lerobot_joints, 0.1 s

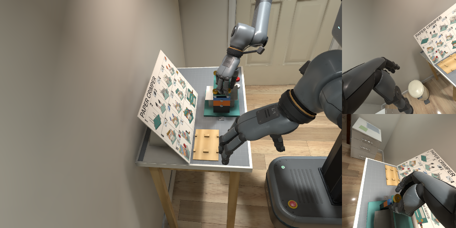R joints 63 64 -86 124 46 -39 39, 495 -42 945, -1 -1 -100, 62 78 -1, 30, tips 17 23 124, 26 70 125, 6 70 125, -13 40 66. L joints -25 88 38 105 -92 67 -172, 479 427 1158, 0 0 -100, -100 -1 0, 96, tips 17 13 122, 29 -106 123, 6 -107 125, -18 -107 121. Torso joints 727. Base. Camera 563 774 1609, 17 -70 -69, -99 -10 -14
{"right_j1.pos": 62.6, "right_j2.pos": 63.6, "right_j3.pos": -86.1, "right_j4.pos": 123.6, "right_j5.pos": 45.9, "right_j6.pos": -39.0, "right_j7.pos": 39.2, "right_grip.pos": 32, "right_thumb_x.pos": 16.7, "right_thumb_y.pos": 23.2, "right_thumb_z.pos": 123.7, "right_index_x.pos": 25.6, "right_index_y.pos": 70.1, "right_index_z.pos": 124.6, "right_middle_x.pos": 5.6, "right_middle_y.pos": 70.0, "right_middle_z.pos": 124.9, "right_ring_x.pos": -13.1, "right_ring_y.pos": 40.3, "right_ring_z.pos": 66.4, "left_j1.pos": -25.4, "left_j2.pos": 87.6, "left_j3.pos": 38.0, "left_j4.pos": 104.6, "left_j5.pos": -91.7, "left_j6.pos": 66.9, "left_j7.pos": -172.2, "left_grip.pos": 100, "left_thumb_x.pos": 16.9, "left_thumb_y.pos": 12.7, "left_thumb_z.pos": 122.0, "left_index_x.pos": 29.1, "left_index_y.pos": -106.0, "left_index_z.pos": 123.5, "left_middle_x.pos": 5.6, "left_middle_y.pos": -106.9, "left_middle_z.pos": 124.6, "left_ring_x.pos": -18.0, "left_ring_y.pos": -107.0, "left_ring_z.pos": 121.0, "t1.pos": 727.2, "forward.pos": 0.0, "left.pos": 0.0, "turn_left.pos": 0.0}

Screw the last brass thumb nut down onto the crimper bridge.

{"right_j1.pos": 72.3, "right_j2.pos": 63.7, "right_j3.pos": -91.7, "right_j4.pos": 120.0, "right_j5.pos": 73.1, "right_j6.pos": -30.6, "right_j7.pos": 6.2, "right_grip.pos": 32, "right_thumb_x.pos": 15.9, "right_thumb_y.pos": 22.8, "right_thumb_z.pos": 123.7, "right_index_x.pos": 25.4, "right_index_y.pos": 70.3, "right_index_z.pos": 124.6, "right_middle_x.pos": 5.6, "right_middle_y.pos": 70.1, "right_middle_z.pos": 124.9, "right_ring_x.pos": -13.3, "right_ring_y.pos": 40.5, "right_ring_z.pos": 66.1, "left_j1.pos": -25.4, "left_j2.pos": 87.6, "left_j3.pos": 38.0, "left_j4.pos": 104.6, "left_j5.pos": -91.7, "left_j6.pos": 66.9, "left_j7.pos": -172.2, "left_grip.pos": 100, "left_thumb_x.pos": 16.8, "left_thumb_y.pos": 12.7, "left_thumb_z.pos": 122.0, "left_index_x.pos": 29.1, "left_index_y.pos": -106.0, "left_index_z.pos": 123.5, "left_middle_x.pos": 5.6, "left_middle_y.pos": -106.9, "left_middle_z.pos": 124.6, "left_ring_x.pos": -18.0, "left_ring_y.pos": -107.0, "left_ring_z.pos": 121.0, "t1.pos": 727.3, "forward.pos": 0.0, "left.pos": 0.0, "turn_left.pos": 0.0}
